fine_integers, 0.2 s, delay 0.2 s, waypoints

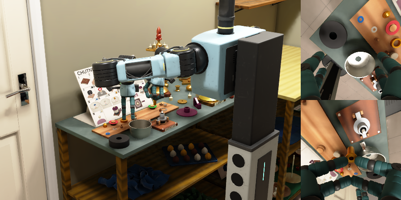R 425 33 127, 13 28 -95, -92 39 -1, 9, tips 19 -12 109, 19 14 110, -19 6 107, -19 -6 107. L 403 200 129, 0 0 -100, 74 -68 0, 101, tips 18 59 131, 19 -59 131, -19 -59 131, -19 59 131. Base. Camera -919 1446 887, 64 -67 -36, -73 -69 -1
42481,3272,12723,-15829,23925,2345,902,1860,-1169,10936,1857,1353,10999,-1857,626,10697,-1857,-574,10719,40266,19979,12882,28733,12643,63,10119,1830,5857,13113,1857,-5882,13124,-1857,-5912,13091,-1857,5920,13089,0,0,0

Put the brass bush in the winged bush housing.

38935,2166,11589,-16128,23902,2369,0,1860,-674,10605,1857,566,10492,-1857,329,10482,-1857,-270,10495,40298,20039,12858,28742,12639,-26,10172,1836,5879,13107,1857,-5920,13114,-1857,-5863,13085,-1857,5871,13082,-20,-30,-1
